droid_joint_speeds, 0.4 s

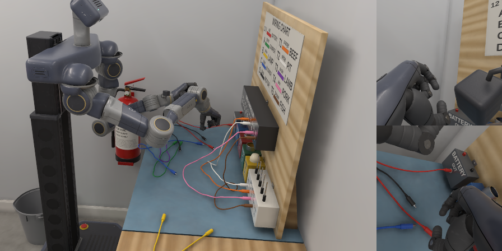R joints -1 71 -68 65 56 -64 12, 561 135 92, 0 1 -100, 65 76 1, 10, tips 17 29 106, 17 65 108, 7 43 74, -10 40 66, -21 39 60. L joints 41 -3 -59 121 103 49 -82, 511 225 224, 94 10 -34, -17 -70 -69, 11, tips 18 -28 106, 18 -66 108, 6 -44 75, -10 -40 66, -21 -39 60. Torso joints 560. Base. Camera 465 -1362 786, 0 91 -41, 100 3 7

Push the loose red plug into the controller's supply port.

[0.30, -0.07, -0.05, 0.06, -0.21, -0.02, 0.34, 0.90, 0.000, 0.000, 0.000, 0.000, 0.000, 0.000, 0.000, 0.000, 0.000, 0.000, 0.000, 0.000, 0.000, 0.000, 0.000, 0.00, 0.01, 0.00, 0.00, 0.02, 0.00, -0.01, 0.88, 0.000, 0.000, 0.000, 0.000, 0.000, 0.000, 0.000, 0.000, 0.000, 0.000, 0.000, 0.000, 0.000, 0.000, 0.000, -0.002, 0.000, 0.000, 0.000]
